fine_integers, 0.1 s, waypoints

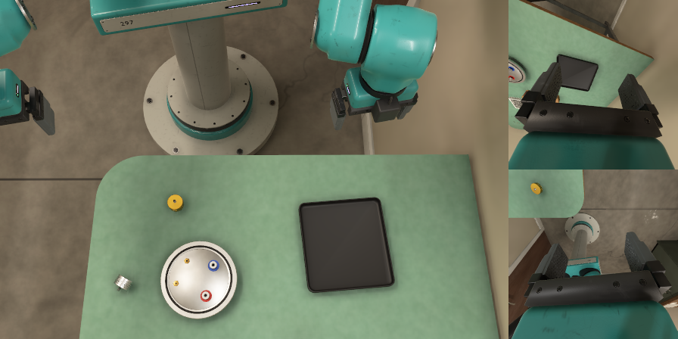R 584 -281 1138, 0 0 -100, 0 -100 0, 94. L 620 255 1060, 0 0 -100, 0 100 0, 94. Camera 944 11 1769, -34 6 -94, 18 98 -1
58396,-28059,113835,-31416,-1,0,9400,61959,25472,105983,-1,31414,-1,9400

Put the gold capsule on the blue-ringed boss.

58396,-28059,113835,-31416,-1,0,6200,61959,25472,105983,-1,31414,-1,9400
